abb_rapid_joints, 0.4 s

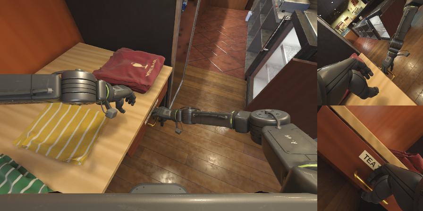R joints 56 28 -104 75 18 10 42, 499 10 673, 17 40 -90, 35 83 44, 27, tips 13 20 105, 18 59 106, 3 59 106, -11 59 102, -24 61 92. L joints 99 59 -105 140 57 -58 57, 404 114 930, 0 0 -100, -83 56 0, 29, tips 12 -18 104, 17 -60 105, 3 -60 105, -11 -60 102, -23 -62 92. Torso joints 669. Base. Head 0 54. Camera 126 1 1329, 58 0 -81, 0 -100 0
T_ROB_R: MoveAbsJ [56.4,28.4,-104.1,75.3,18.2,10.3,41.9], vmax, fine, tool0;
T_ROB_R: g_MoveTo 26.6;
T_ROB_R: Set_thumb [13.0,19.7,104.8];
T_ROB_R: Set_index [18.1,58.9,105.7];
T_ROB_R: Set_middle [3.0,59.1,105.7];
T_ROB_R: Set_ring [-10.6,58.9,102.4];
T_ROB_R: Set_little [-23.7,61.2,92.1];
T_ROB_L: MoveAbsJ [99.4,58.9,-105.4,139.7,56.5,-57.9,57.4], vmax, fine, tool0;
T_ROB_L: g_MoveTo 29.0;
T_ROB_L: Set_thumb [12.0,-18.5,104.3];
T_ROB_L: Set_index [17.5,-60.0,105.2];
T_ROB_L: Set_middle [3.0,-60.1,105.2];
T_ROB_L: Set_ring [-10.9,-60.5,102.3];
T_ROB_L: Set_little [-23.3,-62.1,92.1];
Set_torso [668.7];
Set_base [0.0,0.0,0.0];
Set_head [0.0,54.4];

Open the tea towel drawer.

T_ROB_R: MoveAbsJ [56.2,28.3,-104.0,74.9,18.2,10.4,41.8], vmax, fine, tool0;
T_ROB_R: g_MoveTo 14.8;
T_ROB_R: Set_thumb [13.0,25.7,104.7];
T_ROB_R: Set_index [18.1,52.5,105.7];
T_ROB_R: Set_middle [3.0,52.7,105.7];
T_ROB_R: Set_ring [-10.6,52.9,102.4];
T_ROB_R: Set_little [-22.6,56.2,92.1];
T_ROB_L: g_MoveTo 29.2;
T_ROB_L: Set_thumb [12.2,-18.6,104.4];
T_ROB_L: Set_index [17.4,-60.1,105.1];
T_ROB_L: Set_middle [3.0,-59.3,105.1];
T_ROB_L: Set_ring [-10.8,-59.7,102.3];
T_ROB_L: Set_little [-23.3,-61.7,92.1];
Set_base [0.0,-0.1,0.0];
Set_head [-0.1,54.4];
